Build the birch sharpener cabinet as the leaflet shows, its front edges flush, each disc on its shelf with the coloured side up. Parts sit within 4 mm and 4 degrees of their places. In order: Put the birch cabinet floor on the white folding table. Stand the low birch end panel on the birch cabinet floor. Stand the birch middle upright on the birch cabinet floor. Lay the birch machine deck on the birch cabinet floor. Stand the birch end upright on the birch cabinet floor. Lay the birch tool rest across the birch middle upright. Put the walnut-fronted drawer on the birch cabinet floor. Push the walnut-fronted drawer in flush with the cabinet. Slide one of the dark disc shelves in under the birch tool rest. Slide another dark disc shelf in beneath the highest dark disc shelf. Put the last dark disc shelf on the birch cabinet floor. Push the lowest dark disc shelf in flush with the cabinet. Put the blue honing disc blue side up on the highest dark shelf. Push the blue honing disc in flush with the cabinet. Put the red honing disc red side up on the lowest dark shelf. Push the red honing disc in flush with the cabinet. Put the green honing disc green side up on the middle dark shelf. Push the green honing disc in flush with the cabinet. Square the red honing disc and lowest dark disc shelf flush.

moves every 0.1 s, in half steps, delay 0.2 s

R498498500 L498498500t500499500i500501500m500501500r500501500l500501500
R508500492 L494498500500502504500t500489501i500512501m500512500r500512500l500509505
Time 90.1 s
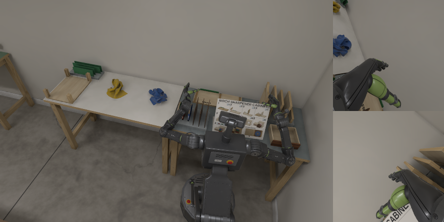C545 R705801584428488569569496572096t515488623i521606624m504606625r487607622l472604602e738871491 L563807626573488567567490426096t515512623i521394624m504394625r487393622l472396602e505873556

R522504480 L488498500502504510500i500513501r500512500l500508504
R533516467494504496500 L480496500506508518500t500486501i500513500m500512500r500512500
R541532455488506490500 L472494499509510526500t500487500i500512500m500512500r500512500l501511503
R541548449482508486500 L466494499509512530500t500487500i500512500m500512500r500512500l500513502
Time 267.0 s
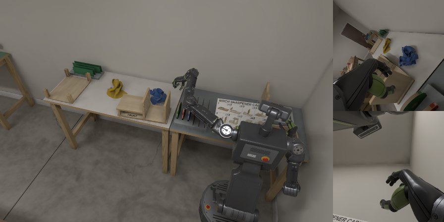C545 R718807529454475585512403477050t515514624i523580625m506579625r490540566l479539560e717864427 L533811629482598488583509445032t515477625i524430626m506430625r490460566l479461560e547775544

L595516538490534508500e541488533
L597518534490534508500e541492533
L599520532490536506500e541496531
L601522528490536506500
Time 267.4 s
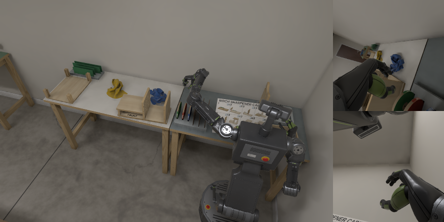C545 R718807529454475585512403477050t515514624i523580625m506579625r490540566l479539560e717863427 L556815639470594487562509422032t515477625i524430626m506430625r490460566l479461560e558772554

L600524524490534506500
L602522520490536504500
L604520516492536504500
L604518514492536504500e546500523
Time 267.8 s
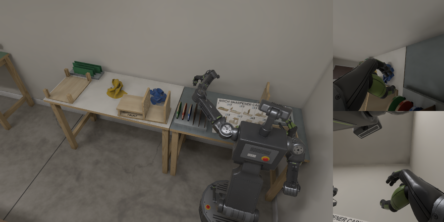C545 R718807529454475585512403477050t515514624i523580625m506579625r490540566l479539560e717863427 L575820645463592488541504409032t515477625i524430626m506430625r490460566l479461560e565772559

L604518512492536502500e548498523
L604514508492536502500e546502521
L604510506494536500500e546502519
L604506504494536500500
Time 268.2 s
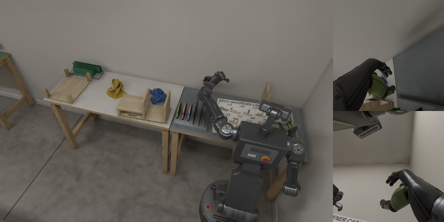C545 R718807529454475585512403477050t515514624i523580625m506579625r490540566l479539560e717864427 L598825649458590492515499401032t515477625i524430626m506430625r490460566l479461560e576773565

L602498504496536500500
L600490504498538498500
L596486502498538496500
L592476502500538496500e538492505
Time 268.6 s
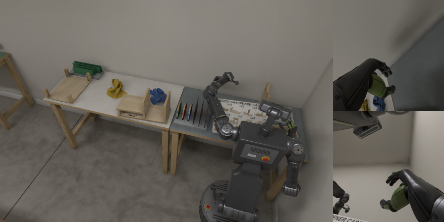C545 R718807529454475585512403477050t515514624i523580625m506579625r490540566l479539560e717864427 L624826651457590502483494402032t515477625i524430626m506430625r490460566l479461560e588774569

L590470500502538496500
L586462500504536496500
L580460498506536496500
L576456497508536496500
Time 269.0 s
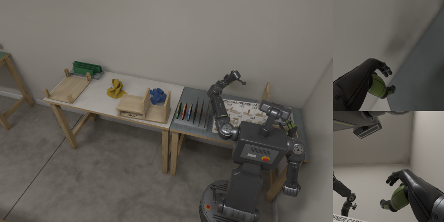C545 R718807529454475585512403477050t515514624i523580625m506579625r490540566l479539560e717864427 L642821652460591513459495409032t515477625i524430626m506430625r490460566l479461560e595773570

L572456495508536498500
L568456493508538500500e524490500
L566458491510538500500e520488498
L564462487510536500500
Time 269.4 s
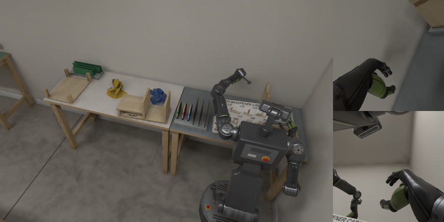C545 R718807529454475585512403477050t515514624i523580625m506579625r490540566l479539560e717864427 L661811652468590529432500427032t515477625i524430626m506430625r490460566l479461560e602771571

L564468483510536500500
L564474479510534502500
L564478475512534502500
L565482473512536502500
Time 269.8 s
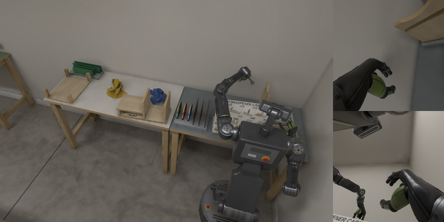C545 R718807529454475585512403477050t515514624i523580625m506579625r490540566l479539560e717863427 L674805650477588542416504445032t515477625i524430626m506430625r490460566l479461560e605770570

L565488469512536504500e520500500
L567492463512534504500
L567494461512534504500
L567500457512536504500
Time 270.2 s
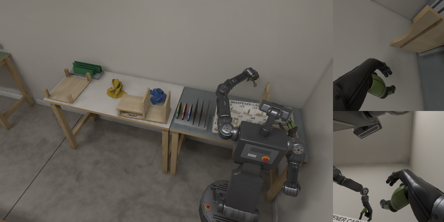C545 R718807529454475585512403477050t515514624i523580625m506579625r490540566l479539560e717863427 L691801644489582556404505473032t515477625i524430626m506430625r490460566l479461560e610770570

L567504453512536504500
L567508447512536504500e520508500
L567508443512534502500
L565510439512534502500
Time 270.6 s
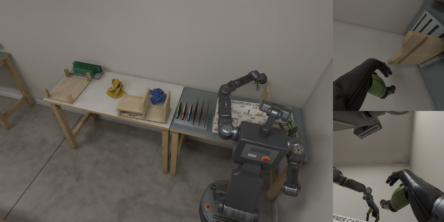C545 R718807529454475585512403477050t515514624i523580625m506579625r490540566l479539560e717863427 L705802635501577563400503497032t515477625i524430626m506430625r490460566l479461560e614772571

L563512439510532502500
L549510451508526502500
L533506465506518502500
L514504482504510500500
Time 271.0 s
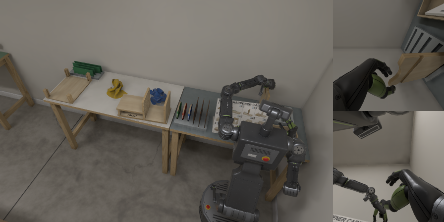C545 R718807529454475585512403477050t515514624i523580625m506579625r490540566l479539560e717863427 L720805623515572568402500522032t515477625i524430626m506430625r490460566l479461560e619775571

hold
hold
hold
hold
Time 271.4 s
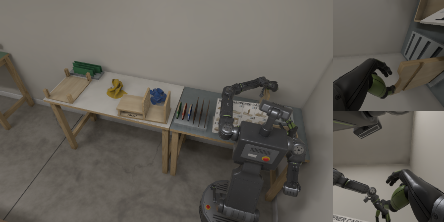C545 R718807529454475585512403477050t515514624i523580625m506579625r490540566l479539560e717863427 L724806620519570568404499528032t515477625i524430626m506430625r490460566l479461560e621776571

hold
L496498498
L492498498
hold
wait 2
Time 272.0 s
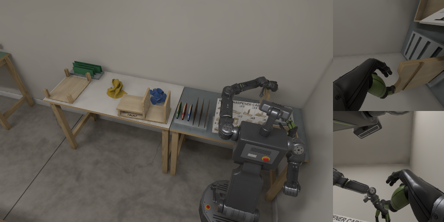C545 R718807529454474585512403477050t515514624i523580625m506579625r490540566l479539560e717863427 L723806620519570568404499528032t515477625i524430626m506430625r490460566l479461560e620776571

L500518506e504504500
L504540514
L504554520
L504556520
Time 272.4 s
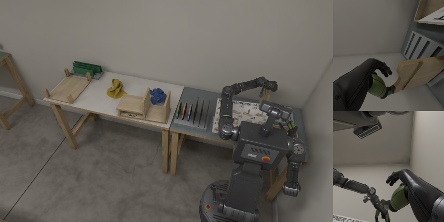C545 R718807529454474585512403477050t515514624i523580625m506579625r490540566l479539560e717863427 L723807620520570568404499528032t515477625i524430626m506430625r490460566l479461560e620776571

L502548518500500500500
L502536514
L500518506
L498504500
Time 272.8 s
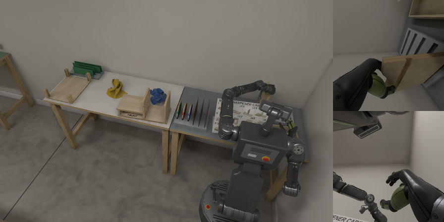C545 R718807529454475585512403477050t515514624i523580625m506579625r490540566l479539560e717863427 L725819625519571568404499528032t515477625i524430626m506430625r490460566l479461560e623784572

hold
hold
Lt500493500i500506500m500505500
hold
Lt500493500i500506500m500505500
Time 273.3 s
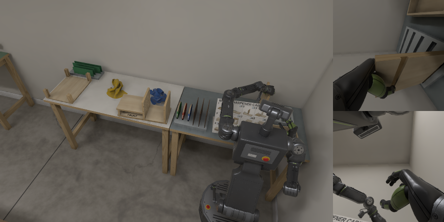C545 R718807529454474585512403477050t515514624i523580625m506579625r490540566l479539560e717863427 L725822626519571568404499528032t515477625i524430626m506430625r490460566l479461560e624786572

Lt500495500i500506500m500505500
Lt500495500i500506500m500505500
Lt500497500i500507500m500505500
Lt500500499i500501499m500506499
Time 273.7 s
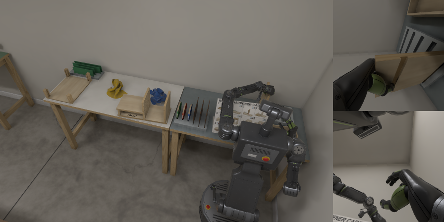C545 R718807529454475585512403477050t515514624i523580625m506579625r490540566l479539560e717863427 L725822626519571568404499528018t515469625i524437626m506436625r490460566l479461560e624786572

Lt501491497i499505498m500503498
Lt502479493i498509496m499506496r500500498l500500498
Lt503470488i498514495m499510495r500500497
Lt504470488i497515495m499512495l501500497
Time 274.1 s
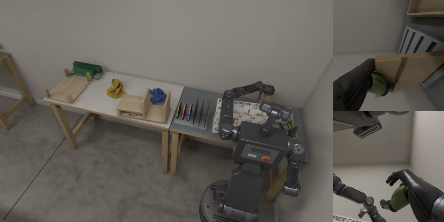C545 R718807529454475585512403477050t515514624i523580625m506579625r490540566l479539560e717863427 L725822626519571568404499528015t515470625i524440626m507440625r490460566l479461560e624786572

Li497515494r500500497
Lr500500497l501499498
Ll500500498
Lt504471488r500500497l500500498
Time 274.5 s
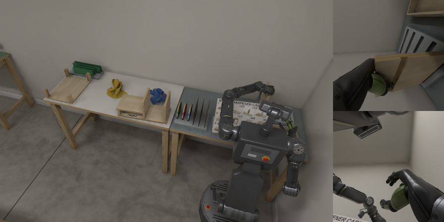C545 R718807529454475585512403477050t515514624i523580625m506579625r490540566l479539560e717863427 L725822626519571568404499528012t515467624i523440626m506440625r490460563l479461557e624786572

hold
Rt500497501i500504502m500502501r500500501 Lr500499497l500499498
Rt500489501i500512502m500509501r500498512l500499504
Rt500481500i498520500m499518501r498512541l500501526
Rt500479498i498519498m498522500r497546554l497524546 Lm500512494r500499499l500499498
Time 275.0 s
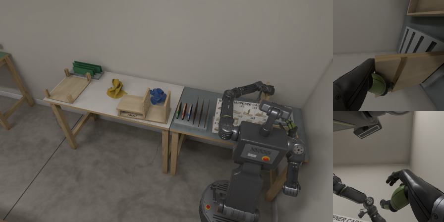C545 R718807529454475585512403477052t515513625i523581625m506580625r490540566l479539560e717863427 L725822626519571568404499528012t514467624i523440626m506440625r490460559l479460554e624786572

Rt500484497i498511498m498518499r497564540l493554540
Ri499506498r499554514l493560517
Lr499499499
Rt500499500r500510498l499519493
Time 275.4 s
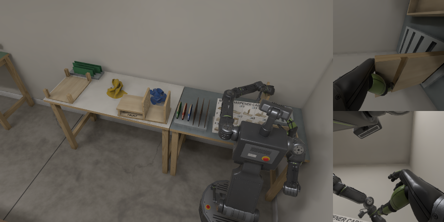C545 R718807529454475585512403477096t515491624i521603625m505602626r487579622l476561606e717863427 L725822626519571568404499528012t514467624i523440625m507440625r490459557l478459552e624786572

Ri500501500
Rr500502500 L496494496
L498476496
L498454496
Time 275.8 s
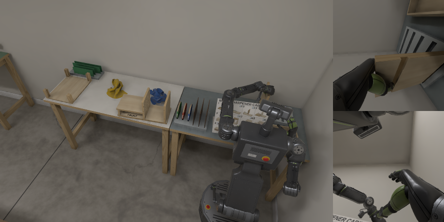C545 R718807529454475585512403477096t515488623i521606624m504606625r487606622l472603603e717863427 L725822626519571568404499528012t514467624i523440625m507440625r490458556l478459551e624786572

L496432496
L490420494e498460494
L478406488500496500500e486448492
L466396485500492500500e478444492
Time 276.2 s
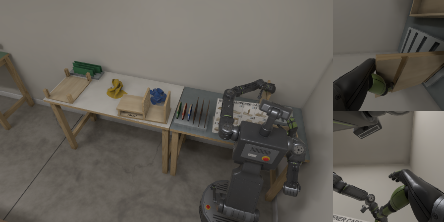C545 R718807529454475585512403477096t515488623i521606624m504606625r487607622l472604602e717863427 L725815626519571568404499528012t515467624i523440626m507440625r490458556l478459551e624783571

L460392481500490500500e474438489
L458392481500490500500t501472488r500499499e476440486
L460392481500490500500e480444482
L460392483500488500500e488446480
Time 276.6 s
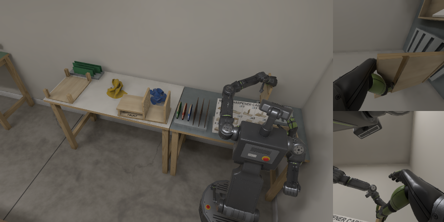C545 R718807529454475585512403477096t515488623i521606624m504606625r487607622l472604602e717863427 L719794624516571569403499523012t516467624i523440626m507440625r490458556l478459551e619770569

L462392481500486500500e492446476
L462392481500486500500e493446472
L462392481500488500500e497446470
L460392481500488500500e503450468
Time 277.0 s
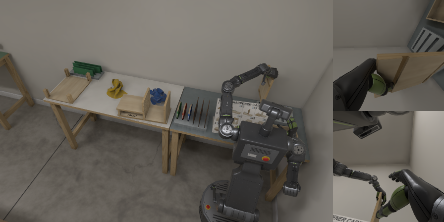C545 R718807529454475585512403477096t515488623i521606624m504606625r487607622l472604602e717863427 L710769620509571570401499513012t515467624i523440626m507440625r490457556l478459551e615755564

L462396481500490500500e509454468
L464402483502492500500e513458468
L470418487502494500500e515466472
L478444488500496500500e516478478
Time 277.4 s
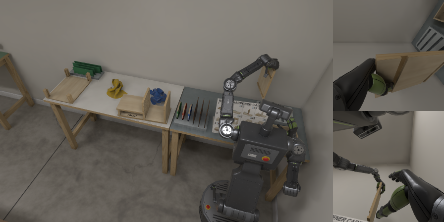C545 R718807529454475585512403477096t515488623i521606624m504606625r487607622l472604602e717863427 L702749617503571570400499506012t515467624i523440626m507440625r490457556l478459551e616747558

L490470492e510488488
L496486496
hold
hold
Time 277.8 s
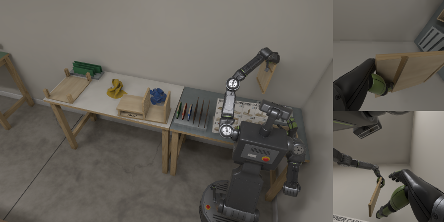C545 R718807529454475585512403477096t515488623i521606624m504606625r487607622l472604602e717864427 L698737615501571570400499503012t515467624i523440626m507440625r490457556l478459551e618742554

L496496496
B500501500
B498503499
B496507498
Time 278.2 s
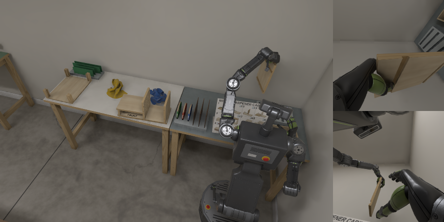C545 R718807529454475585512403477096t515488623i521606624m504606625r487607622l472604602e717863427 L698737615501571570400499503012t515467624i523440626m507440625r490457556l478459551e618742554

B493510497
B491514496
B489517495
B488521493
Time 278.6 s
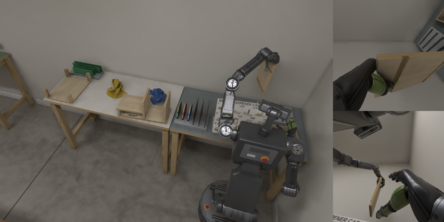C545 R716807528454475585512403477096t515488623i521606624m504606625r487607622l472604602e714863426 L696737614502571570400499503012t515467624i523440626m507440625r490457556l478459551e615742553

B486524492
B484527492
B481531491
Lt500472488 B479534490
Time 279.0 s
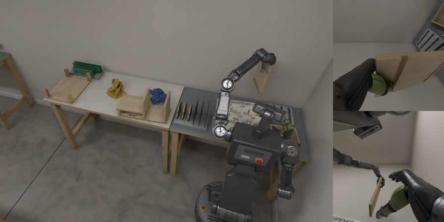C545 R705807523456475586511403477096t515488623i521606624m504606625r487607622l472604602e699863421 L687737610503571570400499506012t515467624i523440626m507440625r490457556l478459551e604742551

B478537489
B477539488
B475542487
B473544486
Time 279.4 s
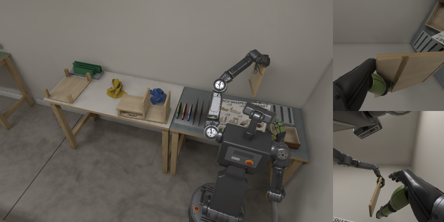C545 R692807518459474587510403477096t515488623i521606624m504606625r487607622l472604602e685863416 L676737605505571570400499508012t515467624i523440626m507440625r490457556l478459551e593742549

Li498514495m498513494 B471547486
B470550485
B469552484
B468554484
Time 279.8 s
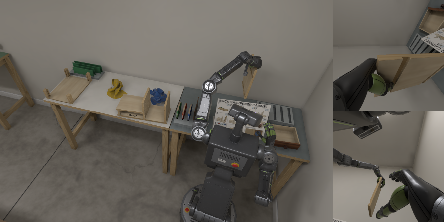C545 R669807510463474589509403476096t515488623i521606624m504606625r487607622l472604602e654863408 L658737597508571570401499513012t514467624i523440626m506439625r490457556l478459551e569742545

B467556484
B466558482
B466558482
B464560482
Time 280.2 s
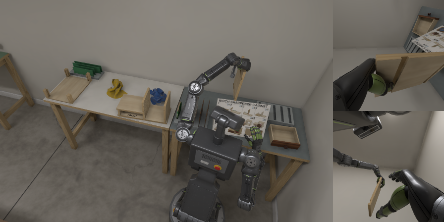C545 R647807503467475591508403476096t515488623i521606624m504606625r487607622l472604602e631863403 L639737591511571570402499517012t514467624i523440626m506439625r490457556l478459551e551742543

B463562481
B463562481
B463563481
B462564481
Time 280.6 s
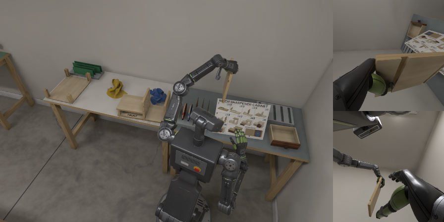C545 R619807496472474593507403475096t515488623i521606624m504606625r487607622l472604602e597863397 L616737585515571569403499523012t514467624i523440626m506439625r490457556l478459551e526742541

B462565480
B462564480
B462565480
B462564481
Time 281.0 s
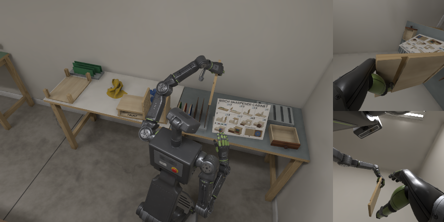C545 R589807491478475594505403475096t515488623i521606624m504606625r487607622l472604602e561863393 L591737579520571568404499529012t514467624i523439626m506439625r490457556l478459551e499742541

B462563481
B462563481
B463562481
B464561482
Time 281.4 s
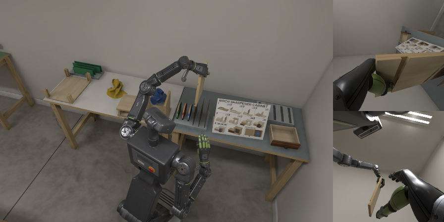C545 R558807487483475595504403475096t515488623i521606624m504606625r487607622l472604602e525863391 L566737575524571566406499534012t514467624i523440626m506439625r490457556l478459551e471742542

B465560482
B465559482
B466557482
B467555483
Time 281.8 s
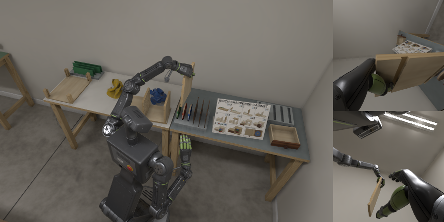C545 R528807485489475596502403475096t515488623i521606624m504606625r487607622l472604602e490863391 L541737572527571565408499540012t514467624i523440626m506439625r490457556l478459551e445742545

B468553484
B470551485
B471549486
B472547486
